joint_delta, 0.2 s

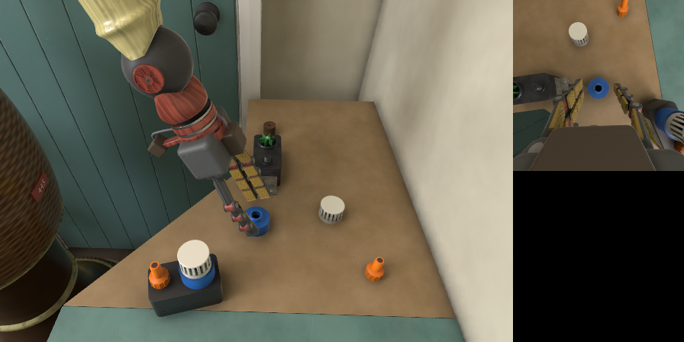R joints 12 17 42 98 -4 -1 4, 612 -118 49, 39 -8 -92, -20 -98 0, 66. Torso joints 268. Camera 592 -479 498, 5 71 -71, 100 -7 0

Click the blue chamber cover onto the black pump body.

R501509518486518486481493
